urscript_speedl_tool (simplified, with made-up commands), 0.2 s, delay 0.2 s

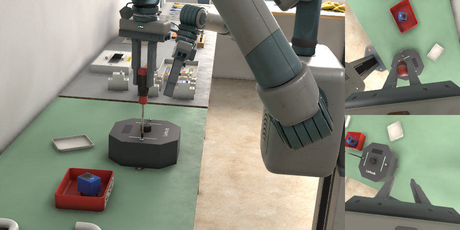R 11 537 1680, -27 91 -31, -6 31 95, 58. L -59 421 1411, 0 100 0, -92 0 39, 28. Base. Camera 1512, 2 34 94, 100 -5 0

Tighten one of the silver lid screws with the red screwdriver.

right: speedl(in_tool([0.000, 0.000, 0.000, 0.00, 0.00, 0.00]), a=5)
right: rq_move(140)
left: speedl(in_tool([0.000, -0.002, 0.008, 0.00, 0.00, 0.00]), a=5)
left: rq_move(255)
set_base([0.000, 0.000, 0.00])
